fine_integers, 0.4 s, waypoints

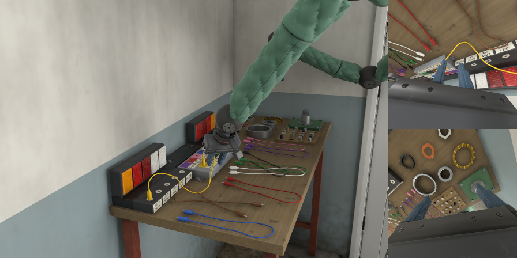R 888 5 255, 0 0 -100, 0 -100 0, 110. L 557 795 121, 49 -16 -86, 42 91 6, 28. Camera -275 1626 604, 71 -64 -30, -67 -74 -3
88769,502,25519,31390,-3,-36,11000,55709,79473,12138,5810,25394,-715,2785

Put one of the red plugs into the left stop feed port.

88721,552,25539,31382,9,-40,11000,54124,71309,11905,950,24913,530,2785
